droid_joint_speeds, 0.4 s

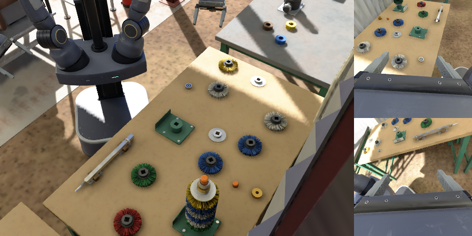R joints 31 -10 -8 108 39 83 92, 344 -294 985, 41 72 -56, 70 -64 -31, 110. L joints 56 -4 -28 93 50 96 56, 250 510 998, 76 -37 -53, -50 -86 -11, 110. Torso joints 345. Base. Camera 1486 105 1894, -62 13 -77, 21 98 0

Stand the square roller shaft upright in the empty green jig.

[0.00, 0.01, 0.00, 0.00, 0.00, -0.01, 0.00, 0.00, 0.00, 0.00, 0.00, 0.00, 0.00, -0.01, 0.00, 0.00, 0.000, 0.011, -0.005, 0.034]
